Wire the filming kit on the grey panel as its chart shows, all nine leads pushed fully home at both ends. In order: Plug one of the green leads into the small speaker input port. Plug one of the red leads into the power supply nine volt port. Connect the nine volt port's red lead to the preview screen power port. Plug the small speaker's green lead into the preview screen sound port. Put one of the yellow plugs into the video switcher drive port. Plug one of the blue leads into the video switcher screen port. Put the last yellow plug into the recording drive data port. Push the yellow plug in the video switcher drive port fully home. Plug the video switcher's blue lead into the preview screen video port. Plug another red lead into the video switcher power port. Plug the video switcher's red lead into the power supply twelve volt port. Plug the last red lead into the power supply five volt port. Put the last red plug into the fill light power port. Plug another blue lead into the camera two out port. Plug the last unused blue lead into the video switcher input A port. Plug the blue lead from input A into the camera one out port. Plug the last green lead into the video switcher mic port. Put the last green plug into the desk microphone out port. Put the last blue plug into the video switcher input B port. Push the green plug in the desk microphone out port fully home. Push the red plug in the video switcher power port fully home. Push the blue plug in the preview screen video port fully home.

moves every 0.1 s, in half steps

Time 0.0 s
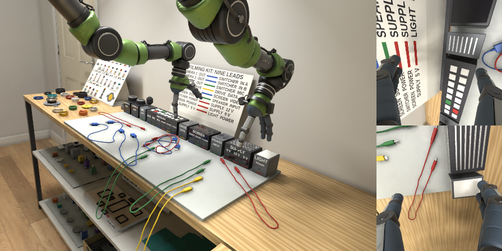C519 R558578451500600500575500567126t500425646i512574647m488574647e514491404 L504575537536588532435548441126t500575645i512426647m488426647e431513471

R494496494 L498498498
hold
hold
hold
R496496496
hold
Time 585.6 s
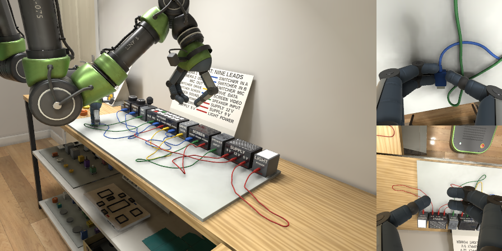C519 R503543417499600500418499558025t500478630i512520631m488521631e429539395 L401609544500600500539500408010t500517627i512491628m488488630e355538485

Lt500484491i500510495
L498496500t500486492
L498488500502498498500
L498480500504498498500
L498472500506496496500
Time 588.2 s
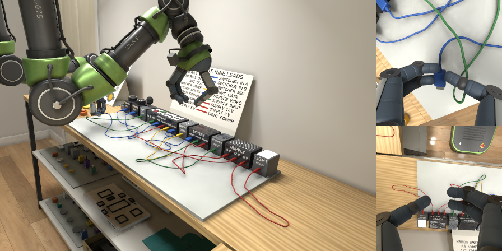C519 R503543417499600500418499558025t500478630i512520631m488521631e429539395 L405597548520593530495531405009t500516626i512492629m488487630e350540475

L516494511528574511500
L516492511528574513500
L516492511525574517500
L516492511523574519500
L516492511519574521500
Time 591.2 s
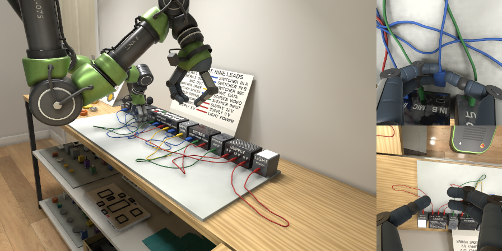C519 R503543417499600500418499558025t500478630i512520631m488521631e429539395 L448605553509599486441516579009t500516626i512492629m488487630e385528498

L500500502
hold
hold
L506498506
L514498513500498498500
L519498519
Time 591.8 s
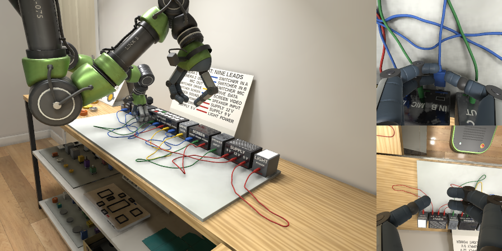C519 R503543416499600500418499558025t500478630i512520631m488521631e429539395 L450606554509599487440516579009t500516626i512492629m488487630e386527499

L521498521
L519498519
L515498517
L514498513500500500500
L510500510
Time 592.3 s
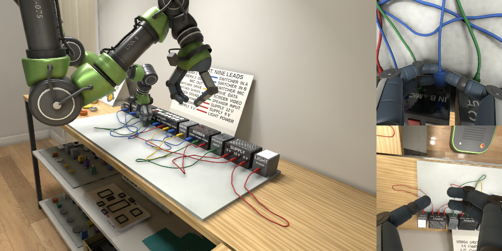C519 R503543416499600500418499558025t500478630i512520631m488521631e429539395 L453605558510599486440517578009t500516626i512492629m488487630e391523503

L510500508
L508498508
L510498508
L512498510
L514498513
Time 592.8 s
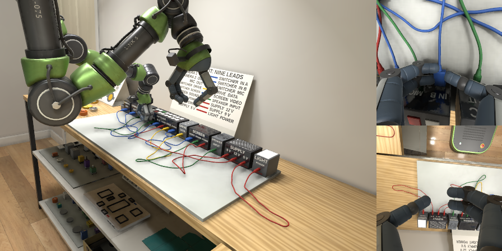C519 R503543416499600500418499558025t500478630i512520631m488521631e429539395 L454605559510599486440517578009t500516626i512491629m488487631e393521504

L513498515
L515498515
L517498517
L515498517
L515498515
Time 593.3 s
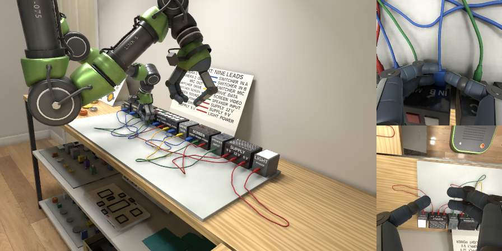C519 R503543416499600500418499558025t500478630i512520631m488521631e429539395 L455605560509599486440517578009t500515626i512491629m488487631e395519506

L515496517
hold
hold
L515496515
L510496508
L502498502
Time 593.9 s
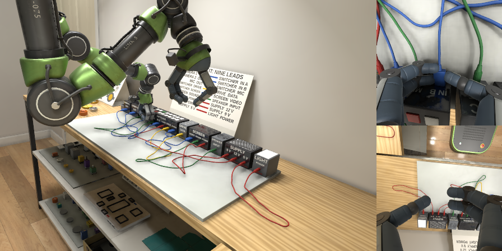C519 R503543416499600500418499558025t500478630i512520631m488521631e429539395 L455605560510599486440517578009t500515626i512491629m488487631e395519506

L498498498
L496498496
hold
hold
hold
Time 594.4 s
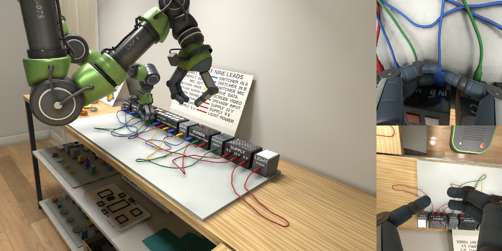C519 R503543417499600500418499558025t500478630i512520631m488521631e429539395 L455605560510599486440517578009t500515626i512491629m488487631e393521505

hold
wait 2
Lt500488493i500508495m500513493
L500500500t500495498i500500498m500505496
Lt500503502i500491501m500496499
Lt500506503i500489502m500493500
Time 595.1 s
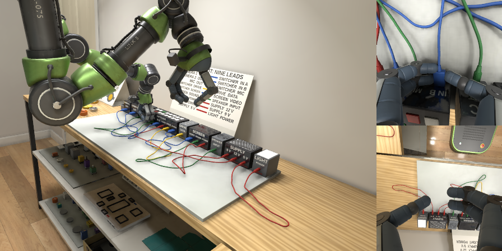C519 R503543416499600500418499558025t500478630i512520631m488521631e429539395 L455605560510599486440517578014t500517627i512487629m488484630e394521505

Lt500507503i500488502m500493500
hold
Lt500501501i500498501m500496501
Li500501500m500496501
Lt500499500
hold
L498496496
L492484492
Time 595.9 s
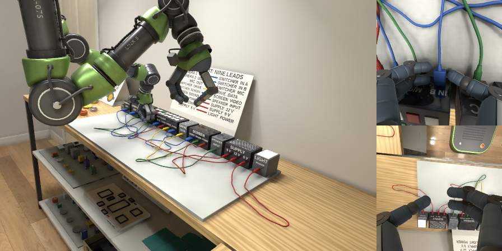C519 R503543416499600500418499558025t500478630i512520631m488521631e429539395 L455605560510599486440517578026t500522630i512480631m488479630e394521505

L485466483
L471450471m500500501
L466440457502500502500m500502500
L476430441508502506500
L499424430516504513500
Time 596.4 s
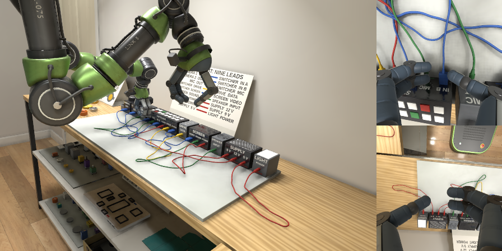C519 R503543416499600500418499558025t500478630i512520631m488521631e429539394 L451597554509599488440515579026t500522630i512480631m488479631e386527498

L535424427521508515500
L567434430521510515500
L596452443516512511500
L612472456510512506500
L611486468504512504500
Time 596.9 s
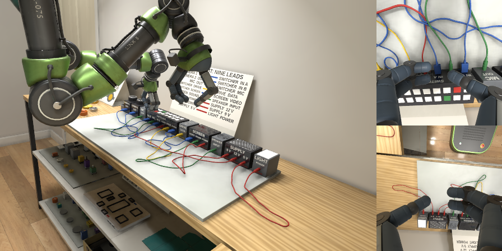C519 R503543416499600500418499558025t500478630i512520631m488521631e429539395 L463585542500600500444500583025t500522630i512480631m488479631e394525492

L605492474500512502500
L589494479500512500500
L575494483500510498500
L559496486500508498500
L544496490
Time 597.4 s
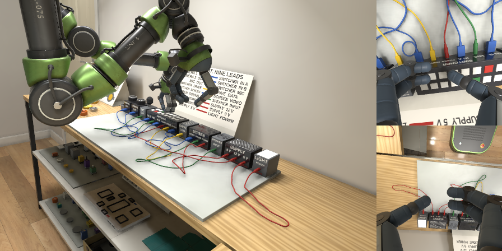C519 R503543416499600500418499558025t500478630i512520631m488521631e429539395 L481585538499600500451499587025t500522630i512480631m488479631e410512494

L528498493
hold
L502498498
hold
hold
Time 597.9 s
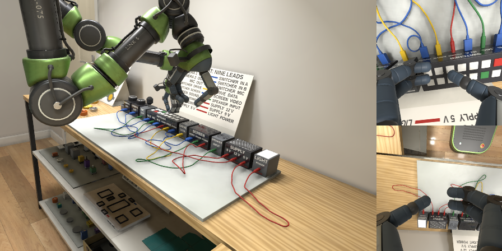C519 R503543416499600500418499558025t500478630i512520631m488521631e429539394 L485585537500600500452500587025t500522630i512480631m488479631e414508494

hold
hold
L494498500
hold
hold
hold
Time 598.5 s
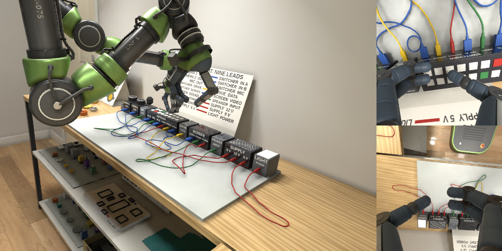C519 R503543416499600500418499558025t500478630i512520631m488521631e429539394 L485584537500600500451500587025t500522630i512480631m488479631e414509494

hold
L482492499500498500500
L464486497500496500500
L440480494500492500500
L422476493500488500500
L404472494500484500500
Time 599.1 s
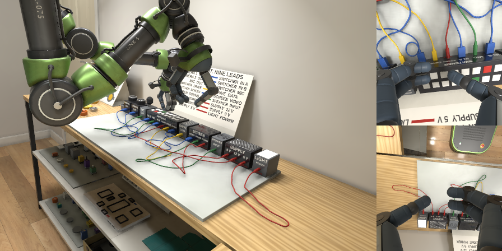C519 R503543416499600500418499558025t500478630i512520631m488521631e429539395 L478582537500600500449500586025t500522630i512480631m488479631e406516492

L390470498500482500500
L379472514500482500500
L373478531500482500500
L376484545500484500500
L384488550500484502500
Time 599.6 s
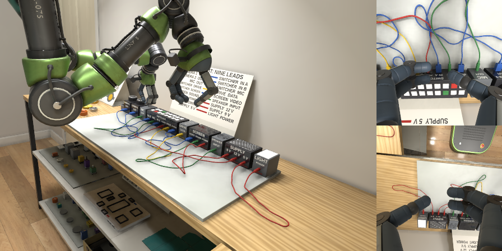C519 R503543416499600500418499558025t500478630i512520631m488521631e429539395 L456577540501600500439500579025t500522630i512480631m488479631e388529490

L398490548500486502500
L408492543500488502500
L423494537500490500500
L433494532500492500500
L447494526500494500500
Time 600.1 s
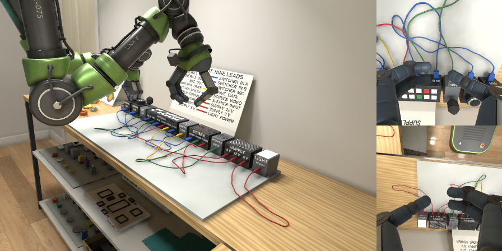C519 R503543416499600500418499558025t500478630i512520631m488521631e429539395 L439576549500600500433500574025t500522630i512480631m488479631e378533490

L459496519
L474496511
L486498505500498500500
hold
hold
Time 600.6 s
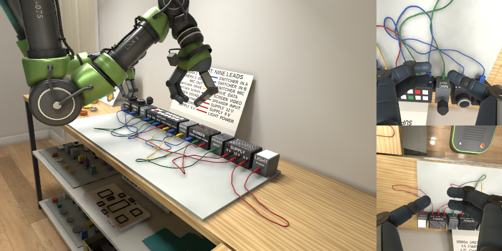C519 R503543416499600500418499558025t500478630i512520631m488521631e429539395 L434575551500600500431500573025t500522630i512480631m488479631e375534490

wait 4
L500498498
hold
hold
R498504498 L500504500
R498516498e502518500 L498518500e504516502
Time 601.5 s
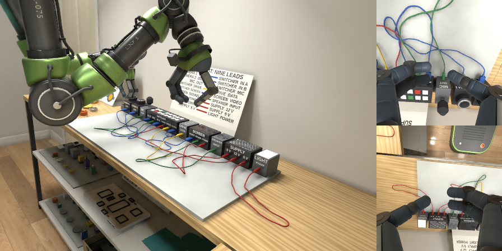C519 R503543416499600500418499558025t500478630i512520631m488521631e429539395 L434576551500600500431500572025t500522630i512480631m488479631e375533490

R498534498e502536500 L498536500e502534502
R498554500e500552500 L498554500e502550500
R498564500e496558498 L498564500e502556500
R498566500e496558498 L498566500e502558500
R498558500e500558500 L498556498e502558500
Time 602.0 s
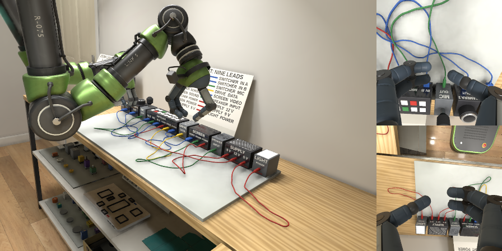C519 R503554416499600500418499558025t500478630i512520631m488521631e428548394 L434587551500600500431500572025t500522630i512480631m488479631e375542490

R498540498e508552504 L498540498e504552502
hold
hold
hold
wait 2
Lt500507506i500494506m500494506
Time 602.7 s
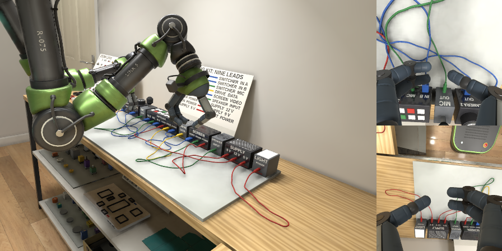C519 R503558416499600500418499558025t500478630i512520631m488521631e429554395 L434591551500600500431500572026t500522630i512479631m488479631e375548490

Lt500523515i500478515m500478515
Lt500541516i500459516m500460516
Lt500541509i500455508m500456508
hold
Lt500514498m500485498
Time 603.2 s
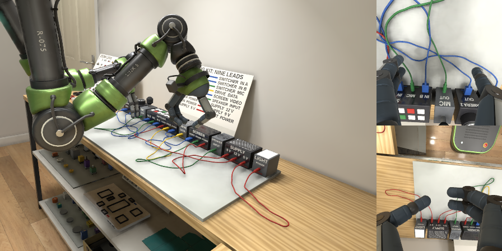C519 R503558416499600500418499558025t500478630i512520631m488521631e429554395 L434591551500600500431500572124t500570647i512429647m488429647e375548490

Lt500507499
Li500498500
Lt500497499i500502499m500502499
Lt500494501i500509502m500509502
Lt500474506i500520505m500520505
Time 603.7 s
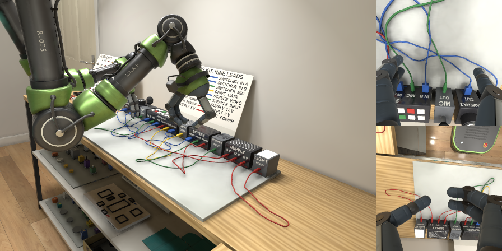C519 R503558416499600500418499558025t500478630i512520631m488521631e429554395 L434591551500600500431500572121t500570647i512432648m488432647e375548490

Lt500470505i500520504m500520504
Lt500470503i500521503m500521503
Lt500476499i500521501m500521501
Lt500481497i500520500m500520500
Lt500485496i500520499m500520499
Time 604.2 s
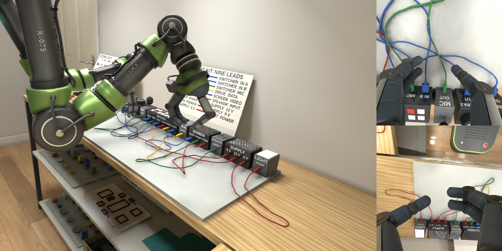C519 R503558416499600500418499558025t500478630i512520631m488521631e429554395 L434591551500600500431500572046t500528649i512465651m488465651e375548490

Lt500489496i500516498m500517498
Lt500493497i500512497m500513497
Li500508497m500508497
Li500505497m500505497
Li500503498
hold
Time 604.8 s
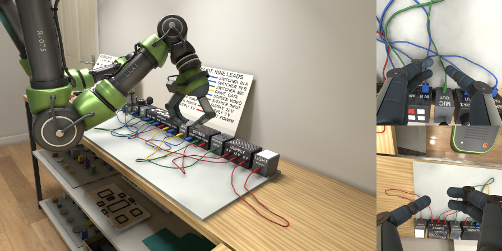C519 R503558416499600500418499558025t500478630i512520631m488521631e429554395 L434591551500600500431500572020t500519646i512482647m488482647e375548490

hold
L504498512t500497499i500502499m500502499
L511498528t500494498i500505499m500504499
L518500545t500498500i500501500m500501500
L524502557t500495498i500504499m500504499
L524508557t500502501i500499501m500499501
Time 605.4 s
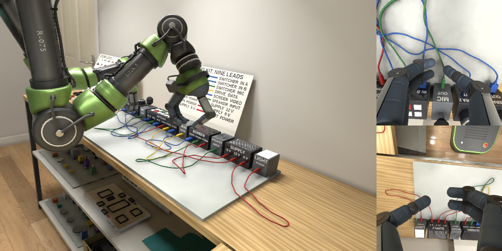C519 R503558416499600500418499558025t500478630i512520631m488521631e429554395 L436591557500600500431500572013t500515644i512485646m488485646e379546494

L522510555502500500500
L518512545i500498501
L513512534
L507508520
hold
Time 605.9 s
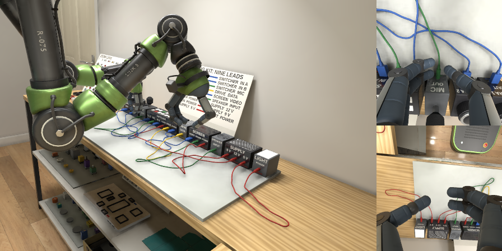C519 R503558416499600500418499558025t500478630i512520631m488521631e429554395 L440593566500600500431500572016t500517645i512484647m488484647e384543500

hold
hold
hold
L506506506500498500500
L514514513
L519522519
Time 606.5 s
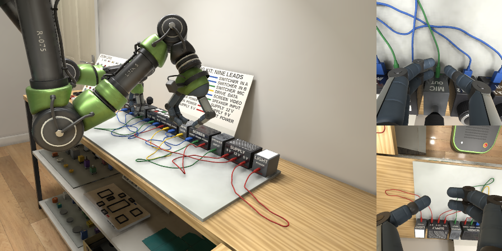C519 R503558416499600500418499558025t500478630i512520631m488521631e429554395 L442595567500600500431500572016t500517645i512484647m488484647e385542501

L521524519
L513518515
L508508508500500500500
hold
hold
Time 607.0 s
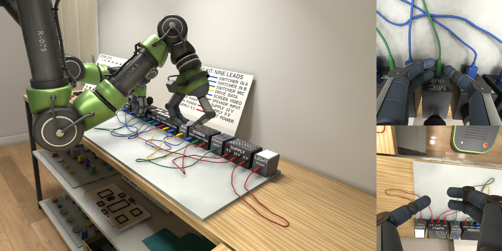C519 R503558416499600500418499558025t500478630i512520631m488521631e429554395 L444598569500600500430500572016t500517645i512484647m488484647e389539503

hold
hold
L500508498500502500500
L500516498500504500500
L500524498500506500500
L498526500500506500500
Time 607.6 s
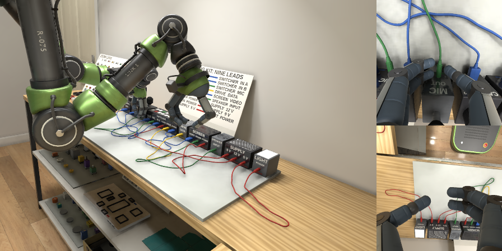C519 R503558416499600500418499558025t500478630i512520631m488521631e429554395 L445600569499600500432500573016t500517645i512484647m488484647e389539503

L498520500
hold
hold
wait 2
Lt500495500i500505500m500505500
hold
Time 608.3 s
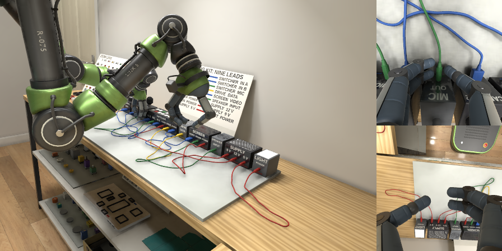C519 R503558416499600500418499558025t500478630i512520631m488521631e429554395 L445602570499600500433500574014t500516645i512485647m488485647e389539503

Lt500495500i500506500m500505500
Lt500495500i500506500m500505500
Lt500501500i500506500m500501500
Lt500496498i500504498m500504498
Lt500486494i500511495m500511495
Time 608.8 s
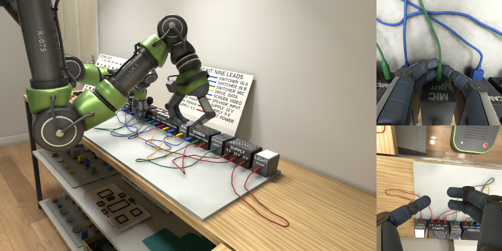C519 R503558416499600500418499558025t500478630i512520631m488521631e429554395 L445602569499600500433500574006t500513646i512491647m488489647e389539503

Lt500478490i500516492m500516493
Lt500478489i500517492m500517493
L498496498
L500494500m500517492
L502494502
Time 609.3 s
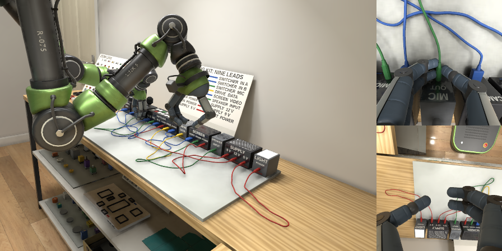C519 R503558416499600500418499558025t500478630i512520631m488521631e429554395 L445602570499600500433500574003t500511645i512491647m488490647e389539503

L504494504
L506494506
L508494508
L510494510
L512494512
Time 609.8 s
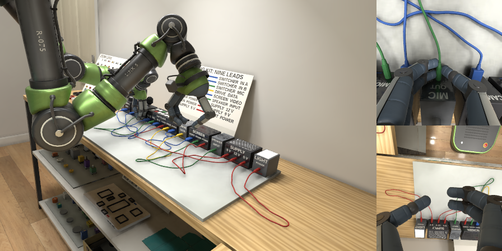C519 R503558416499600500418499558025t500478630i512520631m488521631e429554395 L445602570499600499433500574003t500511645i512491647m488490647e390538504

L513496515
L514496513
L514494513
L508494508
R500500502 L500494502
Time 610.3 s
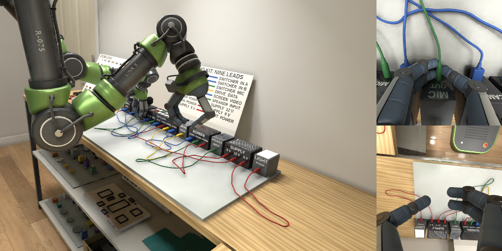C519 R503558416499600500418499558025t500478630i512520631m488521631e429554395 L445602570498600499433500574003t500510645i512491647m488490647e391537505

L496496496
L492496494
hold
L494496494
hold
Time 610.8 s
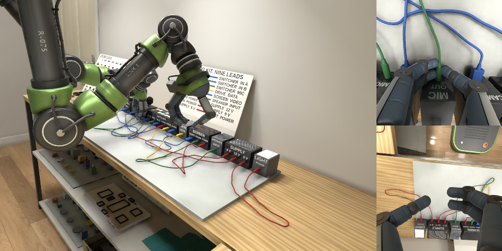C519 R504558417499600500418499558025t500478630i512520631m488521631e429554395 L445602570499600500433500574003t500511645i512491647m488490647e389539504

hold
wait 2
L496498498t500481491i500515493m500515493
L498498498t500491495i500506496m500507496
Lt500503499i500496499m500497499
Lt500507500i500492500m500494500
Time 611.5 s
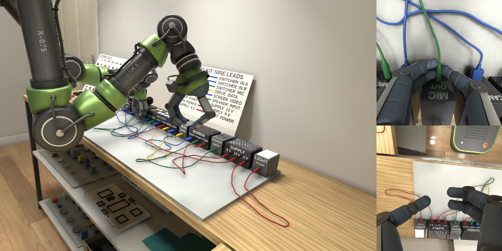C519 R503558416499600500418499558025t500478630i512520631m488521631e429554394 L445602570499600500433500574007t500513644i512489646m488488646e389539503

Lt500508501i500492500m500493500
L498498500
Lt500502500i500498500m500498500
hold
Lt500499500
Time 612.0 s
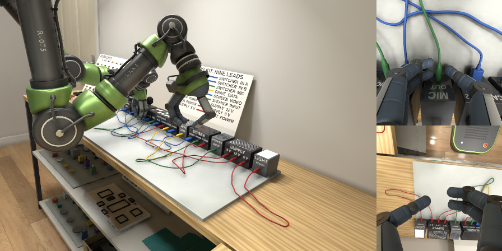C519 R503558416499600500418499558025t500478630i512520631m488521631e429554395 L445602570499600500433500574019t500519645i512482646m488482646e389539504

hold
L496496498t500501500i500499500m500499500
L492484492t500497499i500503500m500503500
L487470485t500499500i500501500m500501500
L477456475t500496499i500503499m500503499
L471448463t500501500i500499500m500499500
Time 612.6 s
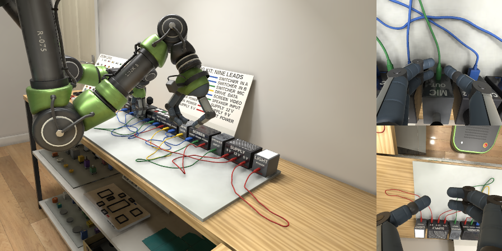C519 R503558416499600500418499558025t500478630i512520631m488521631e429554395 L443599568499600500433500574016t500516645i512484646m488484646e387540502

L486446445t500501501i500500501m500500501
L509452430i500499501m500499501
L547464418500498500500
L575476413
L591488413498496500500
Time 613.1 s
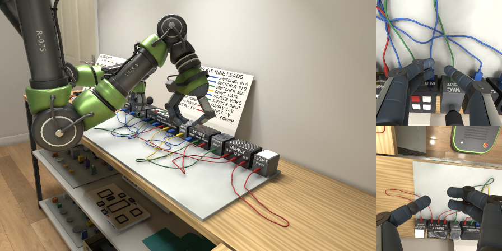C519 R503558416499600500418499558025t500478630i512520631m488521631e429554395 L447590555500600501432499574017t500518646i512483647m488483647e386543496

L593498417
L585506425
L575510433
L562512444500498498500
L550514452
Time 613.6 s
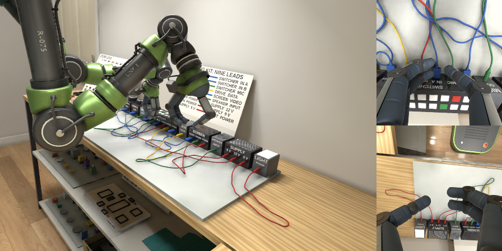C519 R503558416499600500418499558025t500478630i512520631m488521631e429554395 L463591541499600500431500573017t500518646i512483647m488483647e397538493

L539514463
L529512471
L519506483
hold
hold
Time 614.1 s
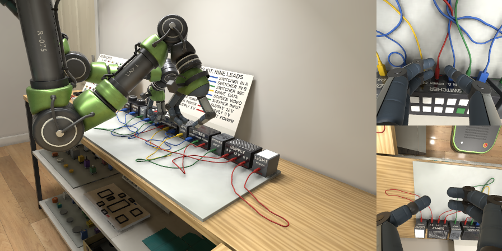C519 R503558416499600500418499558025t500478630i512520631m488521631e429554395 L470593536500600500431500572017t500518646i512483647m488483647e401536492

hold
hold
L504506506
L511514514
L519522521
L519522523
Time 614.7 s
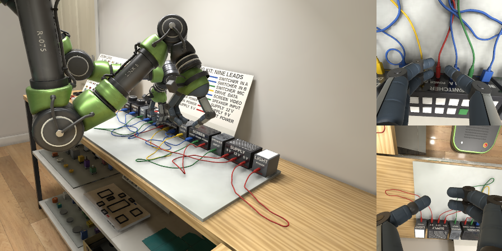C519 R503558416499600500418499558025t500478630i512520631m488521631e429554395 L472596538500600500431500572017t500518646i512483647m488483647e403534493

L513518517
hold
hold
hold
hold
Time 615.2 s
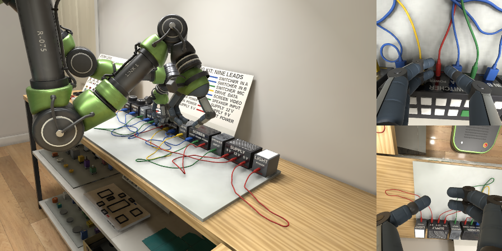C519 R503558416499600500418499558025t500478630i512520631m488521631e429554395 L473598539500600500431500572017t500518646i512483647m488483647e406531495

hold
L500508500500502500500
L500516500500504500500
L500524498500506500500
L500524498500506500500
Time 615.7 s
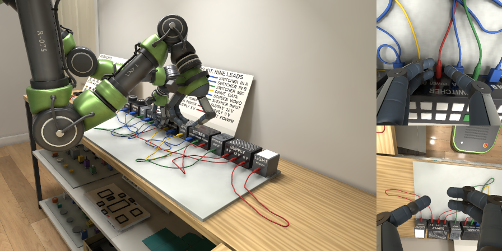C519 R503558416499600500418499558025t500478630i512520631m488521631e429554395 L474600539500600500432500574017t500518646i512483647m488483647e406531495

L498518498
hold
hold
hold
hold
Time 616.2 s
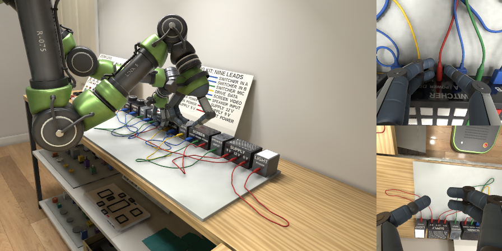C519 R503558416499600500418499558025t500478630i512520631m488521631e429554395 L474602539500600500433500575016t500517646i512483647m488485646e406530495

Lt500495500i500505500m500504501
hold
Lt500495500i500506500m500505500
Lt500499500i500506500m500506500
Li500506500m500501500
